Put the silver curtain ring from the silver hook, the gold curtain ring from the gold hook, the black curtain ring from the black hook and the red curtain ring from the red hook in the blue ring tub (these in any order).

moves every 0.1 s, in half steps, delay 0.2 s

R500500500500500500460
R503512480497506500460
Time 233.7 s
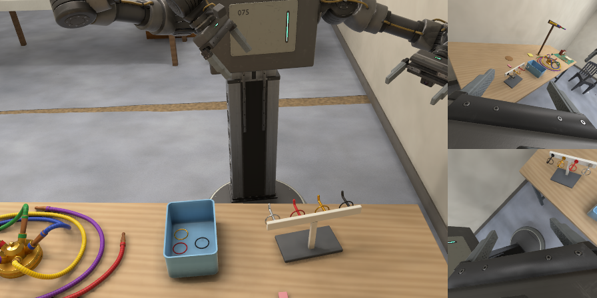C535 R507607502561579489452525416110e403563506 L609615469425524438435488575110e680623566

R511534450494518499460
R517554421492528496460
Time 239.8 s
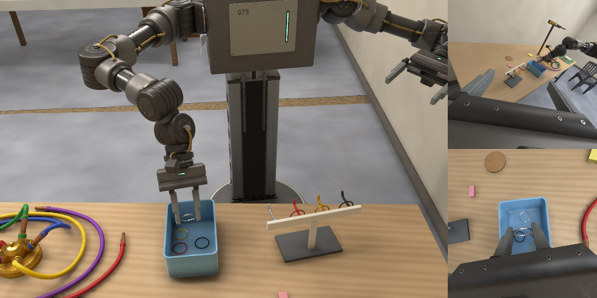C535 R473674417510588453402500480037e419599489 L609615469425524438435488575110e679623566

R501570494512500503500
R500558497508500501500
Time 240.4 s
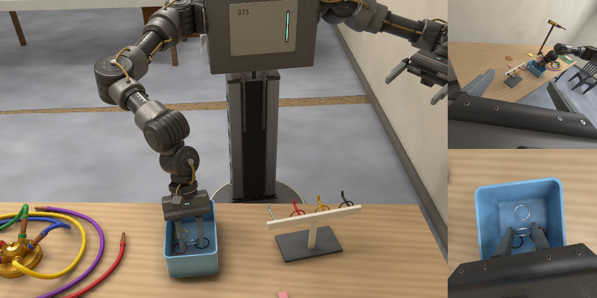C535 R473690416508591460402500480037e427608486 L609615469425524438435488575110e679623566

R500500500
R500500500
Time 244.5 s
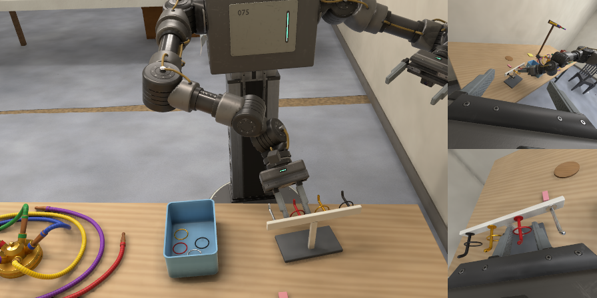C535 R538671420526559424404518480037e456610480 L609615469425524438435488575110e680623566

hold
R496480522
R491460546
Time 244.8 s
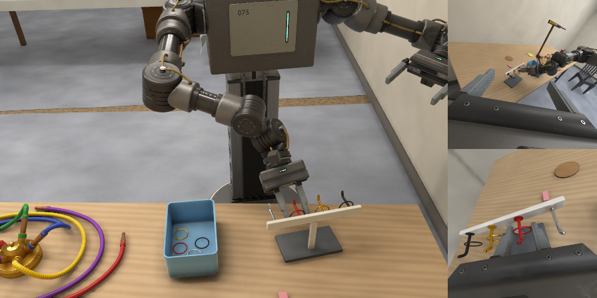C535 R538671420526559424404518480037e456610480 L609615469425524438435488575110e680623566

R488446563
R480446561500502503500
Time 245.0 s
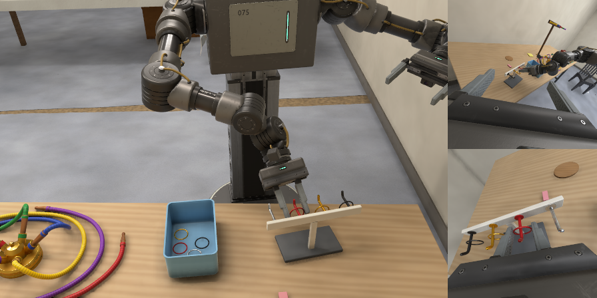C535 R537667426527559424404518480037e455609480 L609615469425524439435488575110e680623566

R454456543503502510500e488468497
R424468518505500521500
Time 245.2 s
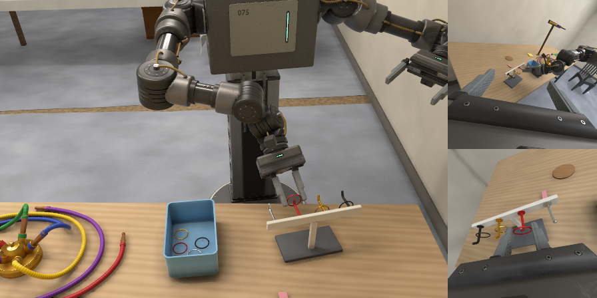C535 R536663431526559424404518480037e453608480 L609615469425524438435488575110e679623566

R394484493507500527500
R379496479508500529500
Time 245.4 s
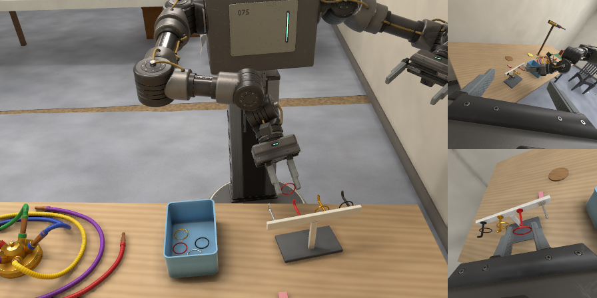C535 R530659433523561425403512480037e451604480 L609615469425524438435488575110e680623566

R373506471510500520500
R376512471510500510500
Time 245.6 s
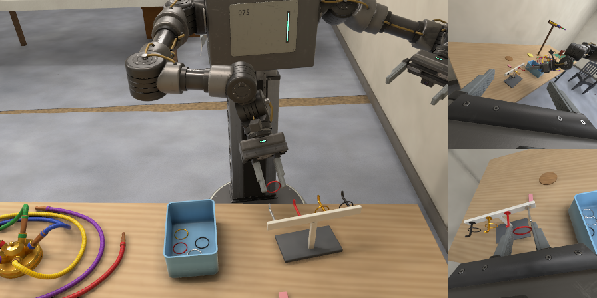C535 R518659431517565426402503480037e445601480 L609615469425524439435488575110e680623566

R379516472510500503500
R379520472511500502500
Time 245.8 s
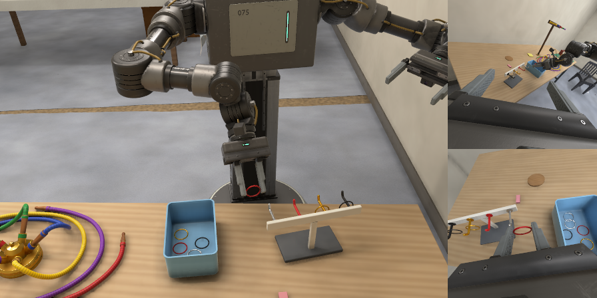C535 R506660428514568428402500480037e435600483 L609615469425524439435488575110e680623566

R380524473520500503500
R384526475529500506500
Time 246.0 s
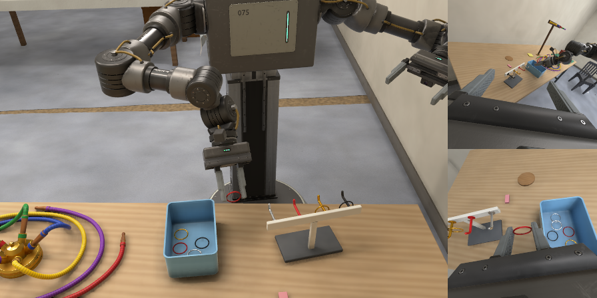C535 R491662425513572432402500481037e424601486 L609615469425524438435488575110e680623566

R404524480531502505500
R429518484525502504500
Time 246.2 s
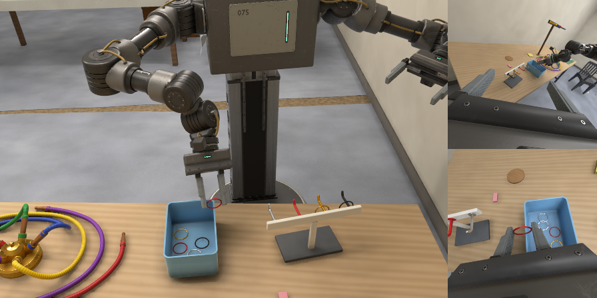C535 R480665423512579440402500480037e417601490 L608615469425524438435488575110e680623566

R459512490515500504500e492490503
R479506495507500503500e496490501
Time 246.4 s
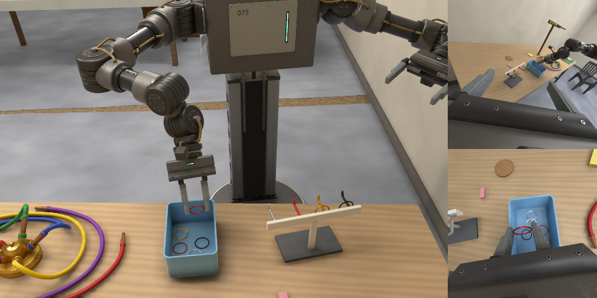C535 R475666421511583445402500481037e415600491 L609615469425524438435488575110e680623566

hold
hold
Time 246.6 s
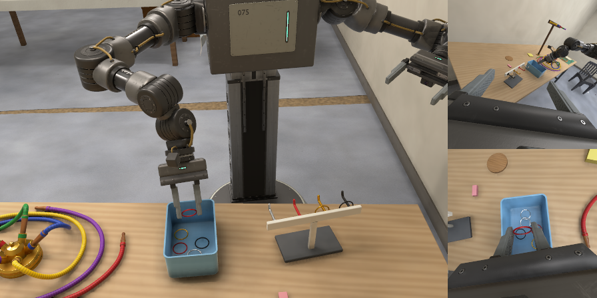C535 R473667421510584447402500481037e415599491 L609615469425524438435488575110e679623566

hold
R500526497507500503500
R502552496512500503500
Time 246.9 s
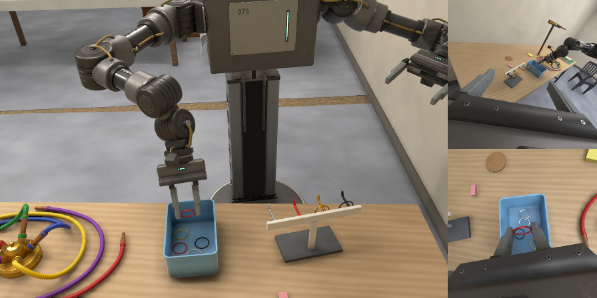C535 R472667421510584447402500481037e415599491 L609615469425524438435488575110e679623566

R503576493517500503500
R503578493517500503500
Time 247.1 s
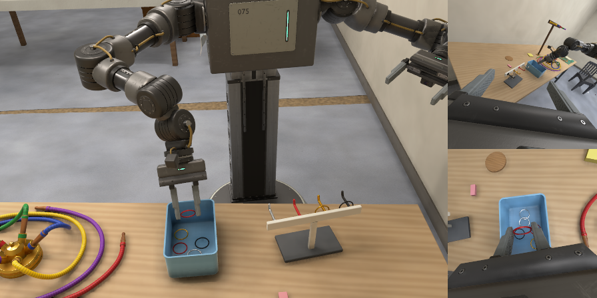C535 R473672421509587451402500481037e417601490 L609615469425524438435488575110e679623566

R501572494514500502500
R502556496510500503500
